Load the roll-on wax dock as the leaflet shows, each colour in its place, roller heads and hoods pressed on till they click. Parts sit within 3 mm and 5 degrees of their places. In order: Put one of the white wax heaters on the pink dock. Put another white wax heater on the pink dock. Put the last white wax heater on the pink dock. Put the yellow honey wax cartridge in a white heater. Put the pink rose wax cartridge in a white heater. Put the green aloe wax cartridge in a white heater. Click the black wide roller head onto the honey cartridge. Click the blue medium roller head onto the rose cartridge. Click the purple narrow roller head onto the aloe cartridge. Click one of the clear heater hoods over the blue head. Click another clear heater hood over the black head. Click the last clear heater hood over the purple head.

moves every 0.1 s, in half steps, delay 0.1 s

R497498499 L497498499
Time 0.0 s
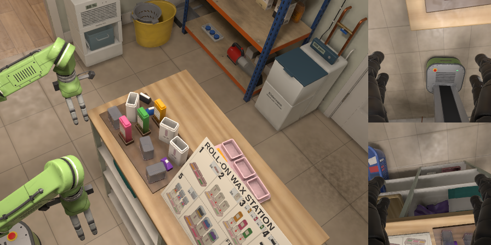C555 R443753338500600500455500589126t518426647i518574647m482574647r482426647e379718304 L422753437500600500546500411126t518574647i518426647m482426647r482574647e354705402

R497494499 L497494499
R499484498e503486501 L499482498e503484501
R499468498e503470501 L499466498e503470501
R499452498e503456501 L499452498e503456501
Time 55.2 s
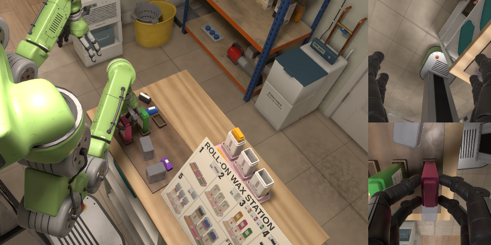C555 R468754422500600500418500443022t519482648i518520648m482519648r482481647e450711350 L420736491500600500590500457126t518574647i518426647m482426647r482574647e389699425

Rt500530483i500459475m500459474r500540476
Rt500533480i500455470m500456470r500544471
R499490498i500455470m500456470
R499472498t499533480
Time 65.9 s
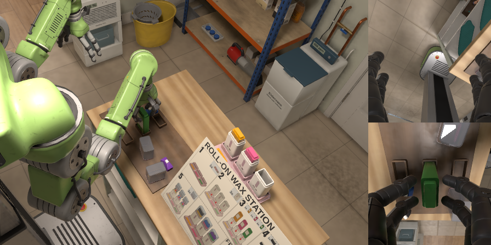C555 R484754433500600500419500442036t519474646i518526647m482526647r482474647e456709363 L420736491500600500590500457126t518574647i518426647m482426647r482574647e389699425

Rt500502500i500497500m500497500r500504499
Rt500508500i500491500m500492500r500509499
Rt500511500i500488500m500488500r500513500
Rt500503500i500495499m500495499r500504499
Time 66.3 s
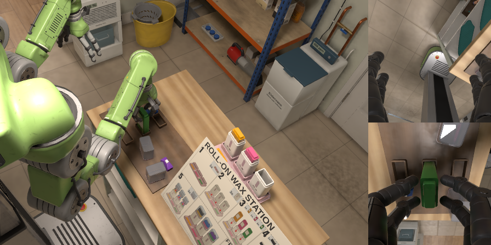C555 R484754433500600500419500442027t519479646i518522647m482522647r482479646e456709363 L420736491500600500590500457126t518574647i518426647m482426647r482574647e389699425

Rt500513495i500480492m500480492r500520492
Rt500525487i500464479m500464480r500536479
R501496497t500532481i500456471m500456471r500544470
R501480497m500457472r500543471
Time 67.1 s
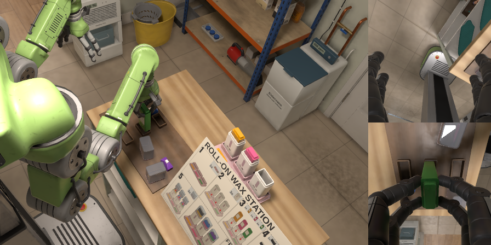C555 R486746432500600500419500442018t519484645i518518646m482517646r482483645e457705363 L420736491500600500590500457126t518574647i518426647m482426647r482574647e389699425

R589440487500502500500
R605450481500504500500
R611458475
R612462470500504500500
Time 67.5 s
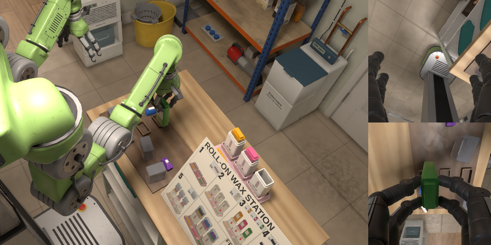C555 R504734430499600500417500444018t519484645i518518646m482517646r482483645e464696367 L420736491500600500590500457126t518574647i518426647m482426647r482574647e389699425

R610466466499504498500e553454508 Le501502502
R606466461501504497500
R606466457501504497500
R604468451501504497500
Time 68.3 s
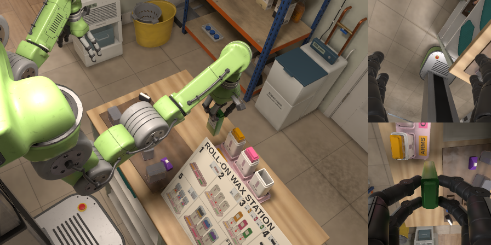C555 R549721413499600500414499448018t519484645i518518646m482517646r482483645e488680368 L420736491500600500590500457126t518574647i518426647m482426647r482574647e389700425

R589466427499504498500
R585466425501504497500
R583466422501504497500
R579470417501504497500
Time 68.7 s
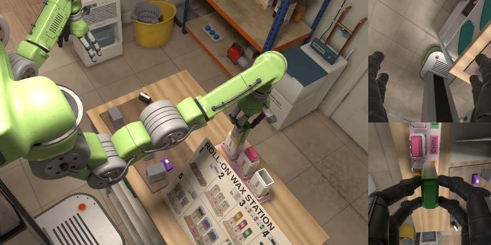C555 R567715399499600500413499451018t519484645i518518646m482517646r482483645e500673365 L420736490500600500590500457126t518574647i518426647m482426647r482574647e389699424

R574474413499504498500
R568488415499504498500
R560502420501504497500
R545526434
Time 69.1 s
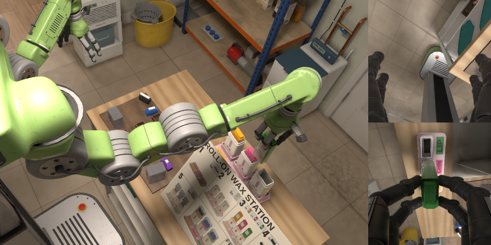C555 R583711381499600500412499453018t519484645i518518645m482517646r482483645e511666358 L420736490500600500590500457126t518574647i518426647m482426647r482574647e389699424

R530540451
R514544474499502498500
R503538491
R497522499
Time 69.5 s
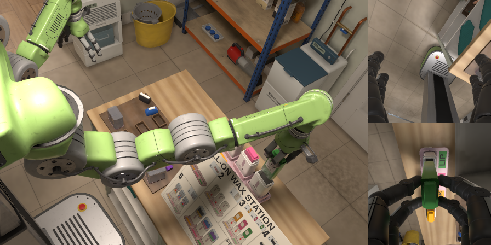C555 R590719373499600500411499454018t519484645i518518646m482517646r482483645e516668354 L420736490500600500590500457126t518574647i518426647m482426647r482574647e389699424

hold
hold
hold
hold
hold
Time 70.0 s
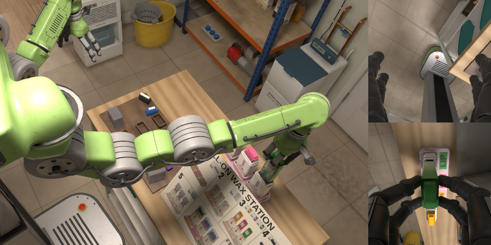C555 R590721373500600500411500454018t519484645i518518646m482517646r482483645e516671354 L420736490500600500590500457126t518574647i518426647m482426647r482574647e389699424

hold
R494498502
hold
hold
hold
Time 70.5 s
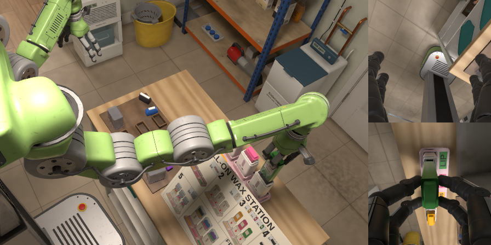C555 R589722373500600500411500454018t519484645i518518646m482517646r482483645e515671354 L420736490500600500590500457126t518574647i518426647m482426647r482574647e389699424

R496508498
R498518497498498501500
R498526497
R499528498
R494540499
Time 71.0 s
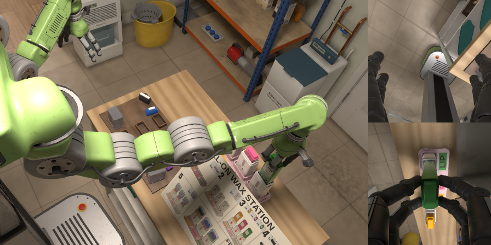C555 R590725373499600499411499454018t519484645i518518646m482517646r482483645e516673354 L420736490500600500590500457126t518574647i518426647m482426647r482574647e389699424

R496548501
R496556501
R497558499
R496558498
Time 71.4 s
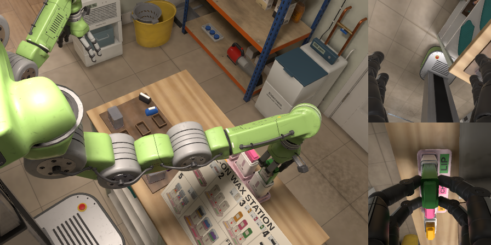C555 R589735373499600499411499454018t519484645i518518646m482517646r482483645e515678354 L420736490500600500590500457126t518574647i518426647m482426647r482574647e389699424

R497556499502500499500
R497546499
R497532499
R497514499
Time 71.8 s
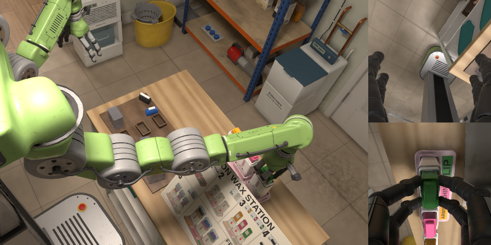C555 R589747373499600500411499454018t519484645i518518646m482517646r482483645e515684353 L420736490500600500590500457126t518574647i518426647m482426647r482574647e389699424

hold
R496500498
hold
R497500499t499523489i500466482m500465481r500534482
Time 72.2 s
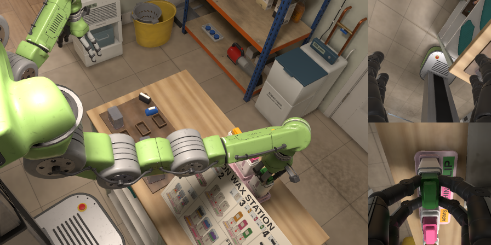C555 R589749373499600500411499454018t519484645i518518645m482517646r482483645e515685353 L420736490500600500590500457126t518574647i518426647m482426647r482574647e389699424

Rt500508497i500487496m500487496r500513496
Rt500499500i500500501m500500501r500500501
Rt500499500i500501500m500501500r500499500
Rt500499500i500501500m500501500r500499500
Rt500499499i500502499m500502499r500499499
Rt500497499i500503499m500503499r500497499
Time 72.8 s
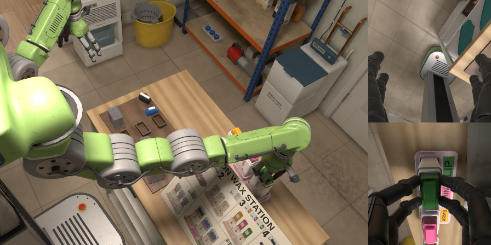C555 R589749373499600500411499454023t519481646i518520646m482520646r482481646e515685353 L420736490500600500590500457126t518574647i518426647m482426647r482574647e389699425

hold
Rt500498500i500502500m500502500
Rt500498501i500502501m500502501r500497501
R497494499t500498502i500502501m500502501
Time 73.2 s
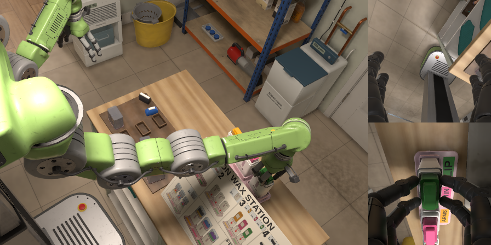C555 R589750373499600500411499454029t519478645i518523646m482523646r482478645e515685353 L420736490500600500590500457126t518574647i518426647m482426647r482574647e389699425

R497480499
R497462499t500498501r500498501
R497442499i500501500m500501500
R497428499t500498500i500502500m500502500r500498500
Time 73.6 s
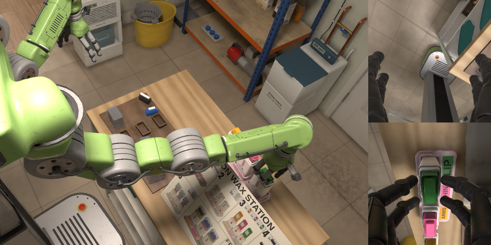C555 R589745373499600500411499454033t519476647i518524646m482524646r482476646e515684353 L420736490500600500590500457126t518574647i518426647m482426647r482574647e389699424

R497408499
R494396499r500499500
R487400506
R479416516498498501500
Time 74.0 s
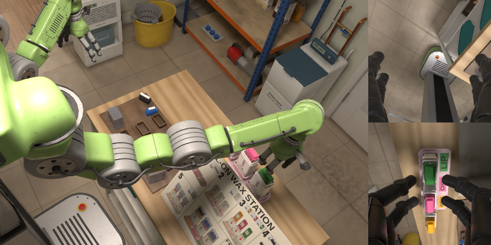C555 R589726373500600500411500454036t519474647i518526646m482526646r482474646e515676353 L420736490500600500590500457126t518574647i518426647m482426647r482574647e389699424

R466438529499494503500
R454456540499492503500
R439478552501492502500
R428496562500490500500
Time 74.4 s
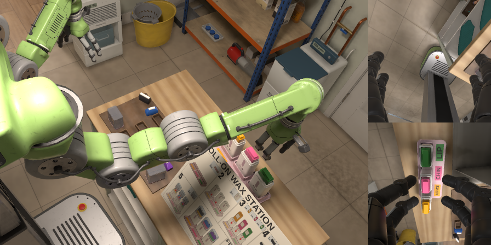C555 R582714379500600500413500450036t519474647i518526646m482526646r482474647e512669356 L420736490500600500590500457126t518574647i518426647m482426647r482574647e389699425

R419512570498488501500
R415522575499488503500
R416530576499488503500
R416534576501488502500
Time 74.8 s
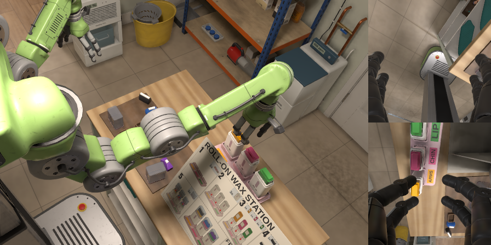C555 R566717394500600500417500444036t519474647i518526646m482526646r482474647e500674361 L420736490500600500590500457126t518574647i518426647m482426647r482574647e389699425

R418532575500488500500
R417532574501488502500
R417530574501488502500
R417530574501488502500
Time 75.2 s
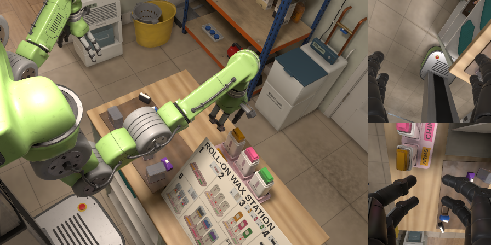C555 R549724409500600500422500437036t519474647i518526646m482526646r482474647e490681366 L420736490500600500590500457126t518574647i518426647m482426647r482574647e389699425

R417530574500488500500
R417532574500488500500
R417530574501488502500
R418530573501488502500
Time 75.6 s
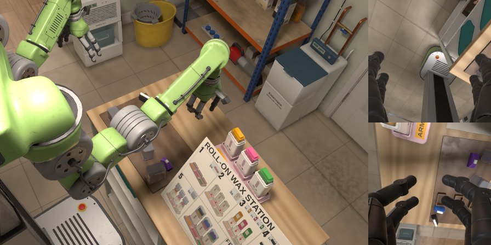C555 R532730425501600499428500430036t519474647i518526646m482526646r482474647e481687371 L420736491500600500590500457126t518574647i518426647m482426647r482574647e389699425

R417530571501488502500
R417530571501488502500
R418530573503488501500
R418530573502488499500
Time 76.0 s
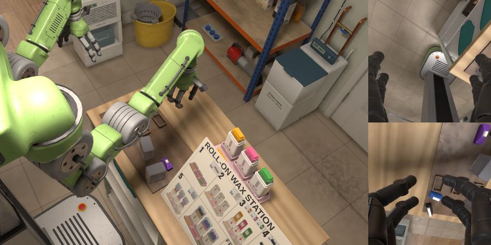C555 R515737440500600499434499425036t519474647i518526646m482526646r482474647e475692377 L420736491500600500590500457126t518574647i518426647m482426647r482574647e389699425

R418530573502488499500
R418530573503488501500
R422536570503488501500
R426544565503488501500
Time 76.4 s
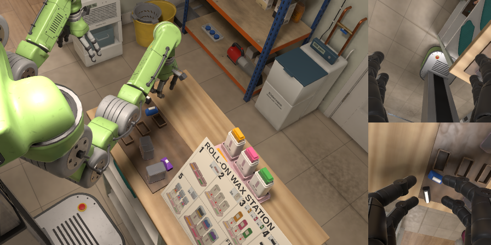C555 R499743455500600499441500419036t519474647i518526646m482526646r482474647e469695385 L420736491500600500590500457126t518574647i518426647m482426647r482574647e389699425

R433554558503490501500
R444564549503492501500
R459572536
R474574522503496501500
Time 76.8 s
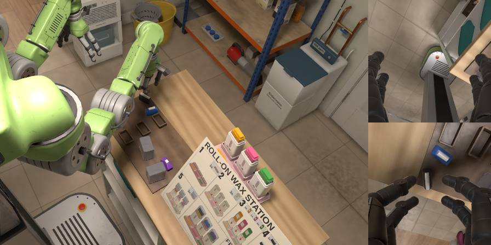C555 R485756467500600499447499415036t519474647i518526646m482526646r482474647e464697393 L420736491500600500590500457126t518574647i518426647m482426647r482574647e389699425

R486562512
R497544502
R501522497
hold
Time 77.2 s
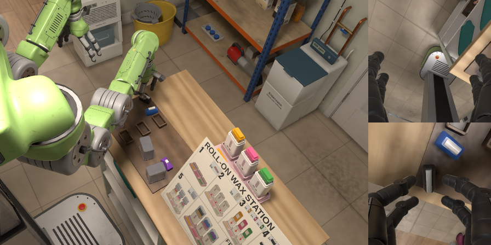C555 R483767470500600499448499415036t519474647i518526646m482526646r482474647e462699396 L420736491500600500590500457126t518574647i518426647m482426647r482574647e389699424

hold
hold
hold
R502498496
R504498495
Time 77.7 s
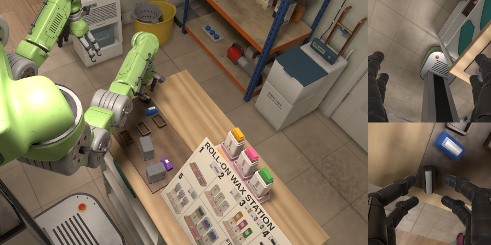C555 R483768470500600500448500415036t519474647i518526646m482526646r482474647e462700395 L420736491500600500590500457126t518574647i518426647m482426647r482574647e389699425

hold
hold
hold
R501512497
R501526497
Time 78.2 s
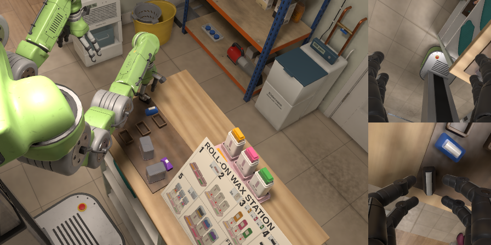C555 R483768470500600500448500415036t519474647i518526646m482526646r482474647e463700395 L420736491500600500590500457126t518574647i518426647m482426647r482574647e389699425

R502538496
R501540497
R499538496
R499528496
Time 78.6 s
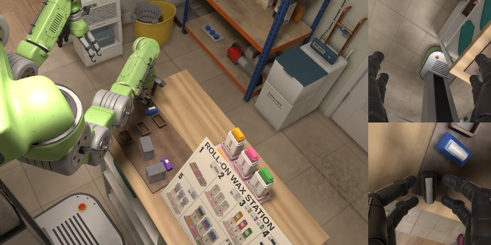C555 R483775470500600500448500415036t519474647i518526646m482526646r482474647e463701396 L420736491500600500590500457126t518574647i518426647m482426647r482574647e389699425

R501514497
hold
hold
hold
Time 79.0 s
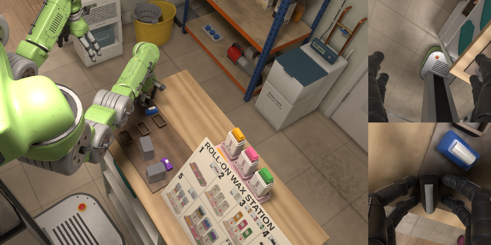C555 R483779470500600500448500415036t519474647i518526646m482526646r482474647e463702396 L420736491500600500590500457126t518574647i518426647m482426647r482574647e389699424

Rt500506500i500495500m500495500r500506500
Rt500511500i500489500m500489500r500511500
Rt500512500i500488500m500488500r500512500
Rt500504499i500494499m500494499r500506499
Rt500515493i500478490m500478490r500522490
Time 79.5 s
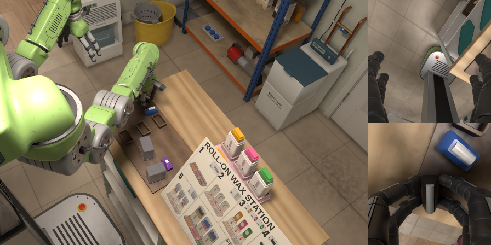C555 R483779470500600500448500415022t519482647i518520647m482519647r482481647e463702396 L420736491500600500590500457126t518574647i518426647m482426647r482574647e389699425

Rt500527485i500462477m500462477r500538477
Rt500532481i500456471m500456471r500544470
Rm500457472
R499488496m500458472
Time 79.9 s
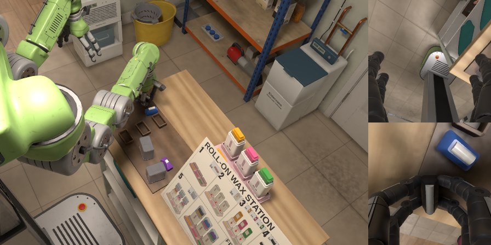C555 R483779470500600500448500415019t519484646i518518646m482517646r482483646e463702396 L420736491500600500590500457126t518574647i518426647m482426647r482574647e389699425

R503472493r500542472
R516456487499502498500
R536442474499506498500
R555438459500510500500
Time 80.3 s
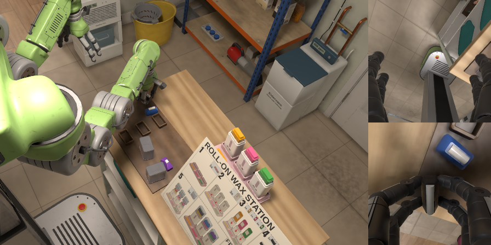C555 R485774469500600500447500415018t519484645i518518646m482517646r482483646e463702395 L420736491500600500590500457126t518574647i518426647m482426647r482574647e389699425

R569442448500512500500
R579450441500514500500
R585456440498516501500
R586460439498516501500
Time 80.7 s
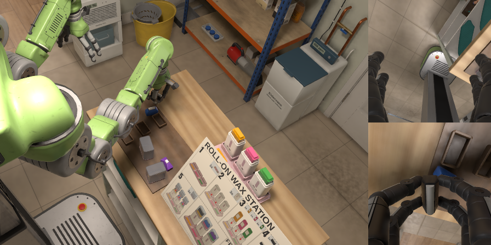C555 R498762460500600501441501420018t519484645i518518646m482517646r482483646e468703388 L420736491500600500590500457126t518574647i518426647m482426647r482574647e389699425

R586462439497516499500
R587464436497516499500
R587464436500516500500
R588464437500516500500
